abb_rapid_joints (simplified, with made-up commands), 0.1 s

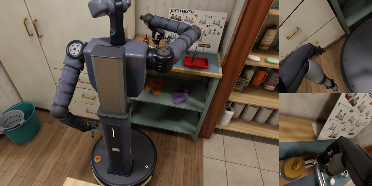R joints 94 33 -89 103 60 -107 110, 565 -162 969, 1 1 -100, 70 -71 0, 20, tips 15 23 124, 15 72 125, 6 43 73, -10 40 66, -21 39 60. L joints -46 13 -13 74 52 15 -36, 69 242 408, 0 0 -100, -100 0 0, 96, tips 15 12 123, 21 -106 124, 4 -106 125, -13 -107 122, -28 -104 102. Torso joints 626. Base. Camera -770 -228 1673, 72 10 -68, 16 -99 1
T_ROB_R: MoveAbsJ [94.2,32.6,-88.6,103.2,59.7,-107.0,110.4], v10, fine, tool0;
T_ROB_R: g_MoveTo 19.8;
T_ROB_R: Set_thumb [14.8,22.6,124.3];
T_ROB_R: Set_index [14.9,71.6,125.5];
T_ROB_R: Set_middle [6.5,43.1,73.4];
T_ROB_R: Set_ring [-9.6,40.1,66.2];
T_ROB_R: Set_little [-21.5,39.3,59.8];
T_ROB_L: MoveAbsJ [-46.3,13.5,-13.1,74.3,52.1,14.5,-36.3], v10, fine, tool0;
T_ROB_L: g_MoveTo 96.0;
T_ROB_L: Set_thumb [15.0,12.0,123.1];
T_ROB_L: Set_index [21.1,-105.7,124.2];
T_ROB_L: Set_middle [4.0,-106.2,125.3];
T_ROB_L: Set_ring [-12.5,-106.9,121.5];
T_ROB_L: Set_little [-28.1,-104.4,102.2];
Set_torso [625.7];
Set_base [0.0,0.0,0.0];

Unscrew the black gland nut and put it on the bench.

T_ROB_R: MoveAbsJ [95.8,30.6,-90.8,100.6,62.4,-109.3,115.1], v150, fine, tool0;
T_ROB_R: g_MoveTo 17.5;
T_ROB_R: Set_thumb [14.8,23.9,124.3];
T_ROB_R: Set_index [15.4,71.2,125.5];
T_ROB_R: Set_middle [6.5,43.3,73.4];
T_ROB_R: Set_ring [-9.7,40.2,66.4];
T_ROB_R: Set_little [-21.3,39.3,60.1];
T_ROB_L: MoveAbsJ [-46.3,13.4,-13.1,74.3,52.1,14.6,-36.4], v10, fine, tool0;
